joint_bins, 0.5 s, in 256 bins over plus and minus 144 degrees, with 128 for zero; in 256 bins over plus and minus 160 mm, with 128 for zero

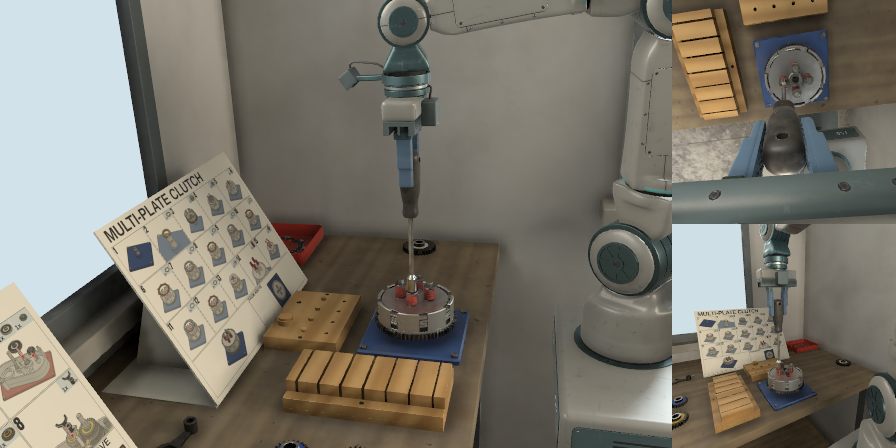R joints 34 -8 44 104 5 83 12, 399 91 1106, -1 0 -100, -5 -100 0, 31. Torso joints 412. Base. Camera 230 1056 1402, 27 -90 -35, -96 -26 -6

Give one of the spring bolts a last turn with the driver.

130 127 129 128 129 128 147 49 128 128 128 128
